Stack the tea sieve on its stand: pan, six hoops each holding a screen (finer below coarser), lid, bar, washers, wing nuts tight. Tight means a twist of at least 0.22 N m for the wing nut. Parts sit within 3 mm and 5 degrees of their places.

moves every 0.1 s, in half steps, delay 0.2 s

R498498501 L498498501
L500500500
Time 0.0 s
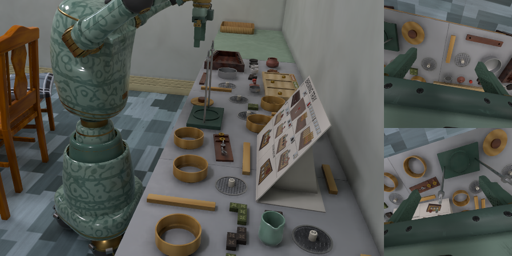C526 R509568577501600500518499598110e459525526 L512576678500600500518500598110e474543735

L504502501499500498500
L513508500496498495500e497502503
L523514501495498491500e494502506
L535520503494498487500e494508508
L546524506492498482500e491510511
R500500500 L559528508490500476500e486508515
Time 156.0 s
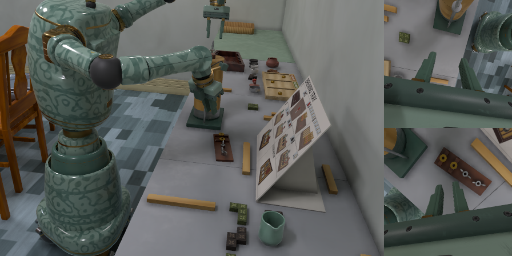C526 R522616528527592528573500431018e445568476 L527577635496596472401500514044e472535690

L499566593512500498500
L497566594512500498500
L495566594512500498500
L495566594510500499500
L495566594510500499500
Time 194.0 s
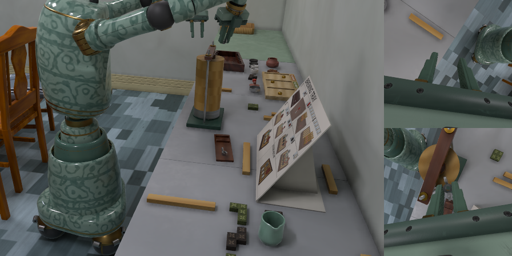C526 R531566582482592534588500547016e476540540 L510589700508592462402500478038e437548742

R471510579503484501500
R480508555501490502500
R490504526
hold
hold
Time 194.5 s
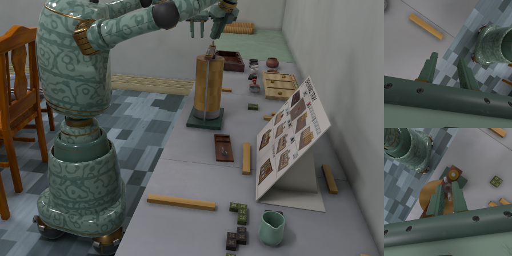C526 R524567602476592531580501560016e479540549 L510589700508592462402500478038e437548742

R499500498
R498500501
R497500505
R499500509
R499502511
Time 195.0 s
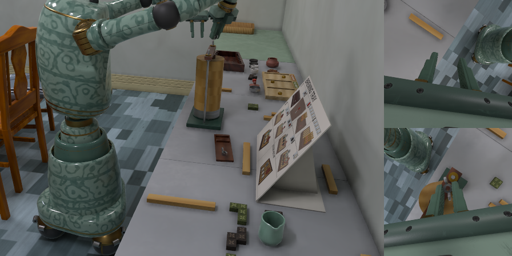C526 R524567603476592531580500560016e479540549 L510589700508592462402500478038e437548742

R499502511
R497502511
R497502511
R497504511
R499504511
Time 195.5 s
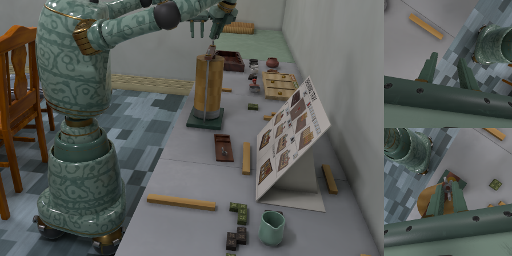C526 R524568606476592531580501560016e480541551 L510589700508592462402500478038e437548742

R499504509
R497506505
R499508503
R498510501
R498510501
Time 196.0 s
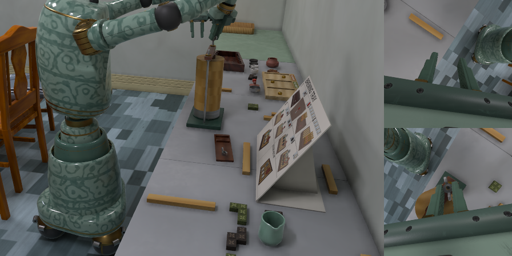C526 R524570608476592531580501560016e480542552 L510589700508592462402500478038e437548742

R497510499
R497510499
R497510499
R500510500
R500510500
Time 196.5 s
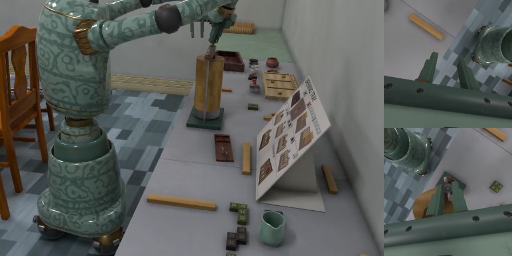C526 R524573608476592531580500560016e481544551 L510589700508592462402500478038e437548742

R498510501500514500500
R500500500500500500500
hold
hold
hold
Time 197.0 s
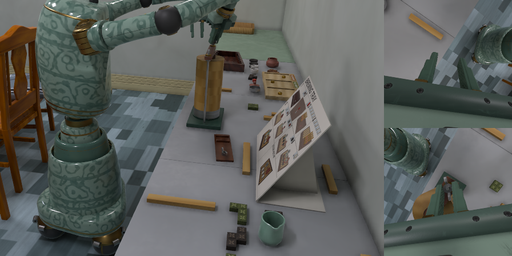C526 R524573608477592532580500559016e481545550 L510589700508592462402500478038e437548742

hold
hold
R501498497489500491540
R501498497475500483540
R499496498470500478530
R497492499469500476500
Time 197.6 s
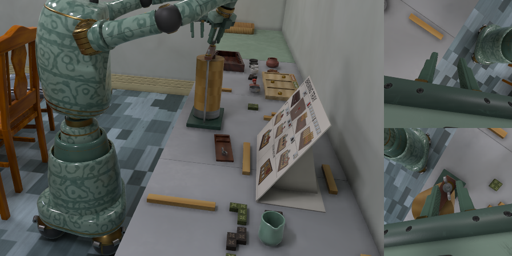C526 R524573608480594527580500560045e481544551 L510589700508592462402500478038e437548742

R497490499469500476500
R497490497472500480500
R489494487483500487500
R484496471
R491498461
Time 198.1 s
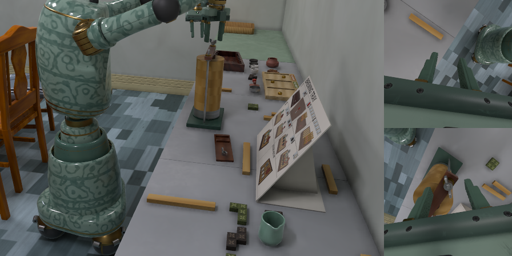C526 R524572607499600501580500560060e479536554 L510589700508592462402500478038e437548742

R498500463
R493500471
R482498476
R471498482
R467498488
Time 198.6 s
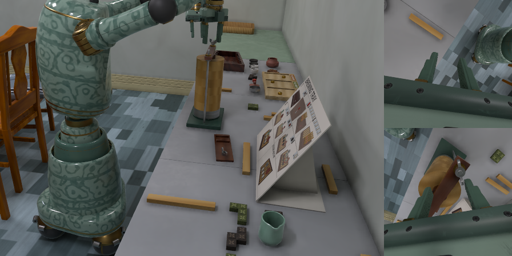C526 R521572599500600500580500560061e476535546 L510589700508592462402500478038e437548742

R466498500
R471498514
R474500523
R476500529
R481500531
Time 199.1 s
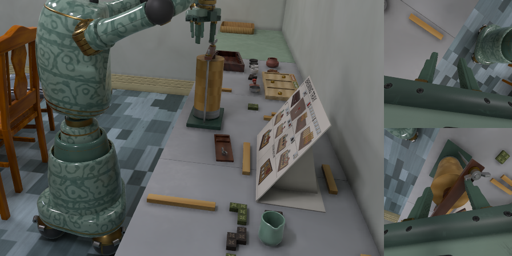C526 R514572599501600500581499559060e474536541 L510589700508592462402500478038e437548742

R492498534
R508498531
R519500525
R526500517
R530500509
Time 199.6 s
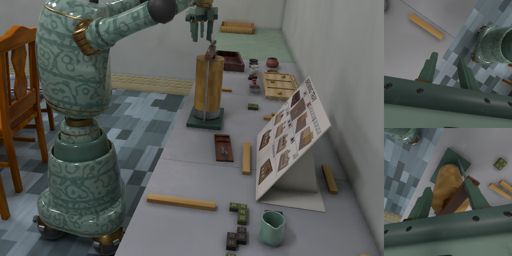C526 R513572606500600500581500559059e476535546 L510589700508592462402500478038e437548742

R530500496
R526500483
R523500474
R522498470
R514498466
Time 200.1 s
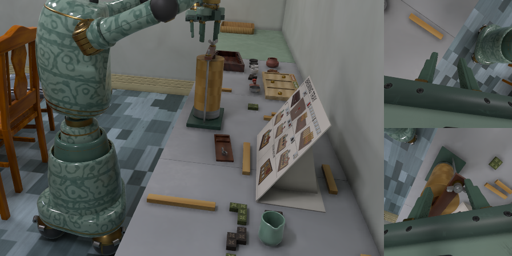C526 R520572606500600500580500560060e477535551 L510589701508592462402500478038e437548742

R502498466
R486498471
R476498476
R469500483
R466500492
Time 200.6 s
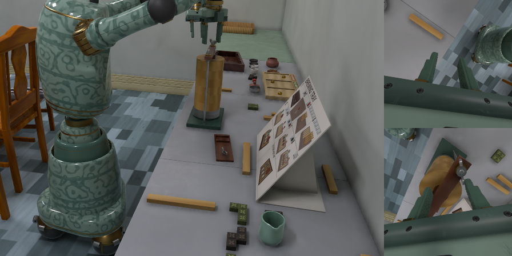C526 R521572599500600500580500560061e476535546 L510589700508592462402500478038e437548742

R468498506
R473498519
R475498527e508506510
R478500530
R485500532
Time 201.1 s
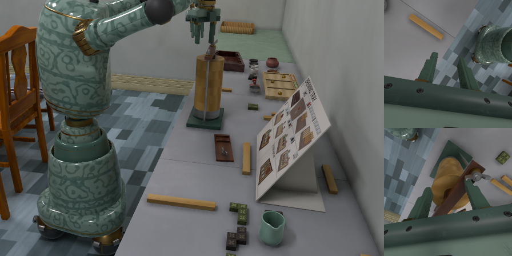C526 R514572599501600500581499559060e474535541 L510589700508592462402500478038e437548742

R498498532
R512498530
R522500522
R530500514500498500500
R533500504
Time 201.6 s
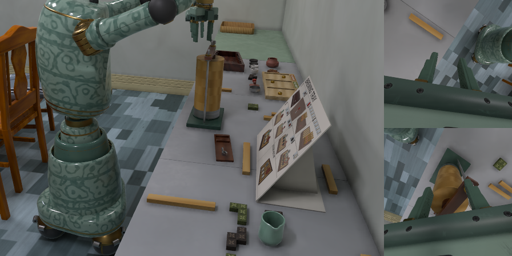C526 R513572607500600500581500559059e476536547 L510589700508592462402500478038e437548742

R530500490
R524500477
R522500470
R519500469
R508500468
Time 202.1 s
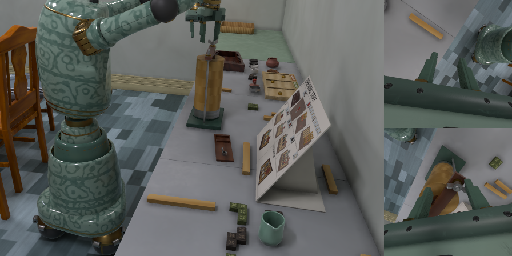C526 R520572606500600500580500560060e478535551 L510589701508592462402500478038e437548742

R496498468
R482498470
R474498477
R468498487
R466498498
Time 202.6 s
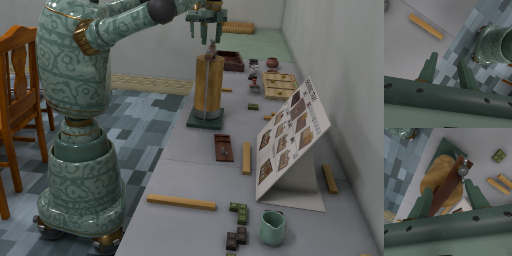C526 R520572598500600500580500560061e476536545 L510589701508592462402500478038e437548742

R468498512
R472498524
R476500531
R479500532
R492498532
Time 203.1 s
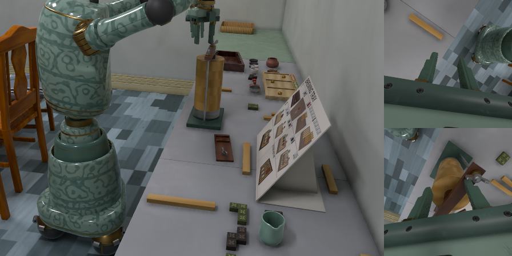C526 R513572600501600500580500560060e474536541 L510589700508592462402500478038e437548742

R505498530
R517500526
R526500521
R530500509
R531500498
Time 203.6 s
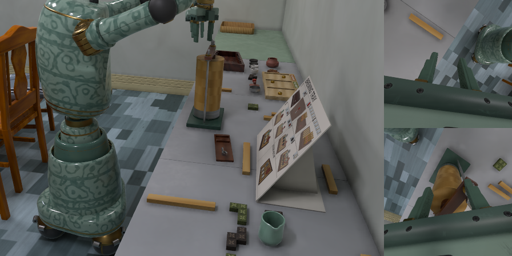C526 R514572607500600500580500560059e476535548 L510589700508592462402500478038e437548742

R529500484
R523500474
R519498469
R515498468
R502498468
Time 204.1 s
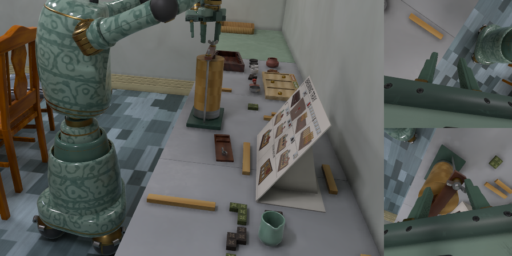C526 R521572605500600500580500560060e477535551 L510589701508592462402500478038e437548742

R493500477
R501502516
R514504556500500500484
R513510553
R505514522
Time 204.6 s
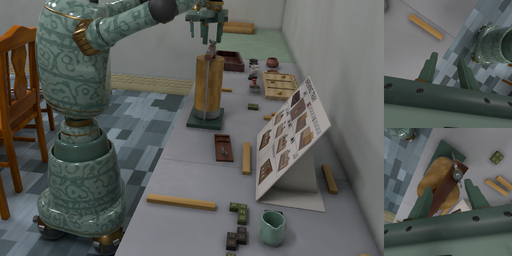C526 R523573603500600500580500560059e477535548 L510589700508592462402500478038e437548742

hold
hold
R498498501
hold
hold
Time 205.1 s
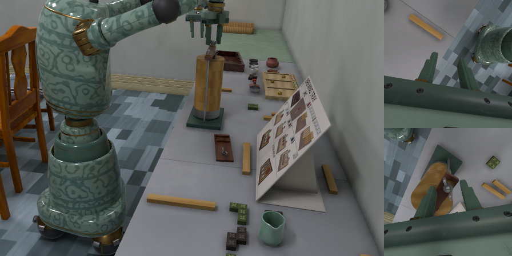C526 R524575607500600500580500560044e479536554 L510589700508592462402500478038e437548742

hold
hold
R497498499
hold
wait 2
R498500501500486500505
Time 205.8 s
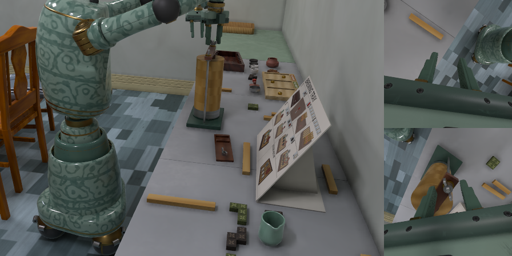C526 R524575608500600500580500560044e479536554 L510589700508592462402500478038e437548742

R499500498500468500500
R499500498500458500500
R499498498500456500460
R498498501500472500460
R498498501500498500460
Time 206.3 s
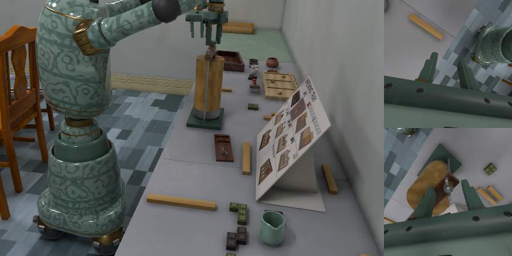C526 R524575607500600500567500574049e478536554 L510589700508592462402500478038e437548742

R498500501500544500480e504510499
R497500499500586500500
R497500499500608500500
R497500499497612499500
R497500499497612499500
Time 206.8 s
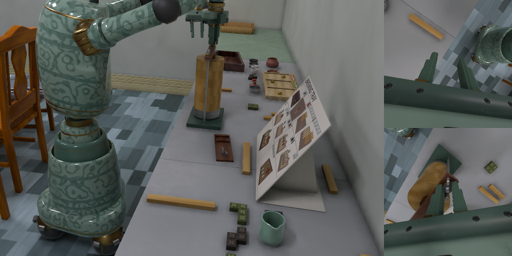C526 R524575608500600500580500560016e479537554 L510589700508592462402500478038e437548742

R499500498499612498500e508518499
R499500498499612498500
R500500500499612498500
R500500500499612498500
R502500499499612498500
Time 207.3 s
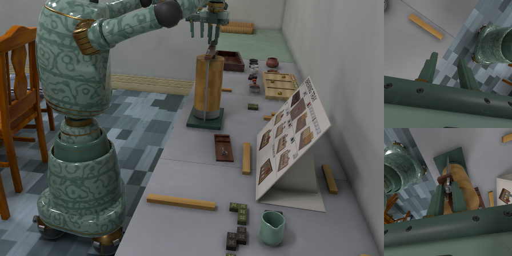C526 R524575608500600500593500464015e480540554 L510589700508592462402500478038e437548742

R501500497499612498500
R501500497499610498500e507520502 Le500498500
R501500497497610499500
R501500497497612499500e503508503
R501500497499612498500e499498498
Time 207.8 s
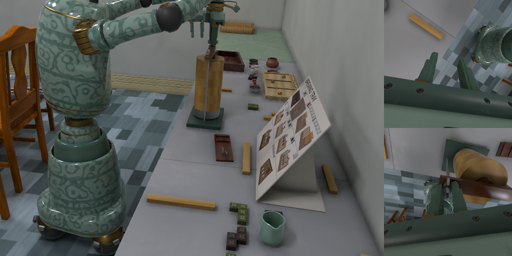C526 R523575608499600500518500402015e482544554 L510589701508592462402500478038e437548742

R501500497499612498500
R503500495497612499500e501496502
R501500496497612499500
R501500496497612499500e501496502
R501500496498612501500
